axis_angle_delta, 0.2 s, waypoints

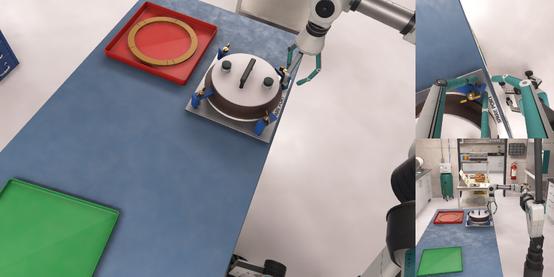R 325 -611 47, 0 1 -100, -63 78 1, 39, tips 0 -26 200, 22 13 200, -22 14 199. Base. Camera 391 167 794, 11 -51 -85, -92 -38 10

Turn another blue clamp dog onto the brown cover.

position: 1.2 -1.3 -0.2; rotation: -0.02 0.00 1.00 28.1; gripper: 3.8; thumb: 0.0 0.1 0.0; index: 0.0 0.0 0.0; middle: 0.0 -0.1 0.0
base: 0.0 0.0 0.0
